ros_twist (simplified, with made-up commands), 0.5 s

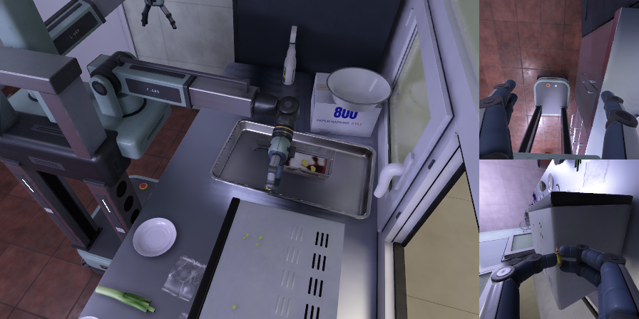R -212 -772 1070, -91 0 -42, 42 0 -91, 1, tips 0 -10 130, 12 8 130, -12 8 130. L 552 -75 1100, 0 0 -100, 0 -100 0, 126, tips 0 75 145, 12 -74 147, -12 -74 147. Camera -733 -853 1776, 64 20 -74, 28 -96 -2

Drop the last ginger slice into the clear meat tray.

right_twist: {linear: {x: 0.203, y: -0.021, z: -0.009}, angular: {x: -0.03, y: -0.65, z: 0.03}}
right_gripper: {position: 0.000}
right_thumb: {thumb_x: 0.000, thumb_y: 0.000, thumb_z: 0.000}
right_index: {index_x: 0.000, index_y: 0.000, index_z: 0.000}
right_middle: {middle_x: 0.000, middle_y: 0.000, middle_z: 0.000}
left_twist: {linear: {x: 0.000, y: 0.000, z: 0.000}, angular: {x: 0.00, y: 0.00, z: 0.00}}
left_gripper: {position: 0.126}
left_thumb: {thumb_x: 0.000, thumb_y: 0.000, thumb_z: 0.000}
left_index: {index_x: 0.000, index_y: 0.000, index_z: 0.000}
left_middle: {middle_x: 0.000, middle_y: 0.000, middle_z: 0.000}
